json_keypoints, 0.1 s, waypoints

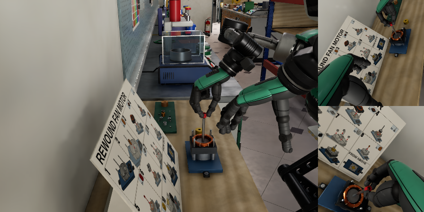R 461 1 1018, 4 1 -100, 100 -4 4, 6, tips 15 37 124, 24 57 125, 7 58 125, -10 43 56, -22 42 51. L 400 282 1094, 1 -1 -100, -71 71 -1, 96, tips 15 12 123, 21 -106 124, 4 -106 125, -13 -107 122, -28 -104 102. Base. Camera 573 762 1363, 3 -92 -39, -100 -2 -3
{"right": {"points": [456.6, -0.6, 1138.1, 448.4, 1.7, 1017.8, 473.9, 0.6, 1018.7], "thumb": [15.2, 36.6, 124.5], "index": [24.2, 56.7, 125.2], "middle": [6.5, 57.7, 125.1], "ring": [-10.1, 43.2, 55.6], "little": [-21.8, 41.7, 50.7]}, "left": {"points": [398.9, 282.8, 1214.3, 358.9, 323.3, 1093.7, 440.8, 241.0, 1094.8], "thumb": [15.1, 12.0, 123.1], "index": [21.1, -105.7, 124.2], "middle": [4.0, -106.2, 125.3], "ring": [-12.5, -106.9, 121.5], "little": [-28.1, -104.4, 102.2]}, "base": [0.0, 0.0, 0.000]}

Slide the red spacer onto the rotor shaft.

{"right": {"points": [455.5, -1.5, 1123.1, 451.2, 1.6, 1002.8, 471.2, 0.8, 1003.7], "thumb": [15.9, 46.7, 121.8], "index": [23.0, 52.5, 124.2], "middle": [6.3, 52.8, 123.1], "ring": [-10.2, 43.5, 55.3], "little": [-21.0, 40.7, 51.6]}, "left": {"points": [398.9, 282.0, 1214.5, 358.9, 322.5, 1094.0, 440.7, 240.3, 1095.0]}, "base": [0.0, 0.3, 0.000]}
